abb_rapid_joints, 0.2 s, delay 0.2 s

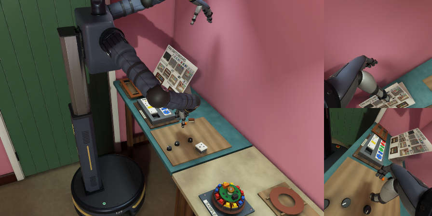R joints 32 71 -66 99 107 -47 -78, 382 -317 907, 0 -3 -100, 11 99 -3, 54, tips 15 13 125, 24 81 125, 6 81 125, -10 40 66, -21 39 60. L joints 103 1 -69 68 60 -98 61, 607 -65 1372, 0 0 -100, -100 0 0, 96, tips 15 12 123, 21 -106 124, 4 -106 125, -13 -107 122, -28 -104 102. Torso joints 860. Base. Camera -242 -1384 1853, 35 74 -57, 91 -41 3
T_ROB_R: MoveAbsJ [31.9,71.3,-66.2,98.5,106.7,-46.8,-78.4], vmax, fine, tool0;
T_ROB_R: g_MoveTo 53.7;
T_ROB_R: Set_thumb [15.2,12.7,124.6];
T_ROB_R: Set_index [23.6,81.3,125.1];
T_ROB_R: Set_middle [6.3,81.4,125.0];
T_ROB_R: Set_ring [-10.0,40.1,65.9];
T_ROB_R: Set_little [-21.0,39.4,59.8];
T_ROB_L: MoveAbsJ [102.8,0.8,-69.2,68.2,59.8,-98.2,60.7], vmax, fine, tool0;
T_ROB_L: g_MoveTo 96.0;
T_ROB_L: Set_thumb [15.1,12.0,123.1];
T_ROB_L: Set_index [21.1,-105.7,124.2];
T_ROB_L: Set_middle [4.0,-106.2,125.3];
T_ROB_L: Set_ring [-12.5,-106.9,121.5];
T_ROB_L: Set_little [-28.1,-104.4,102.2];
Set_torso [859.5];
Set_base [0.0,0.0,0.0];

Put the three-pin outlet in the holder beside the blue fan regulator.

T_ROB_R: MoveAbsJ [25.2,78.7,-64.1,95.1,113.1,-26.6,-61.0], vmax, fine, tool0;
T_ROB_R: g_MoveTo 53.6;
T_ROB_R: Set_thumb [14.9,12.3,124.7];
T_ROB_R: Set_index [23.8,81.5,125.3];
T_ROB_R: Set_middle [6.3,81.9,125.5];
T_ROB_R: Set_ring [-10.1,40.1,65.6];
T_ROB_R: Set_little [-21.5,39.2,59.2];
Set_base [0.1,0.0,0.0];
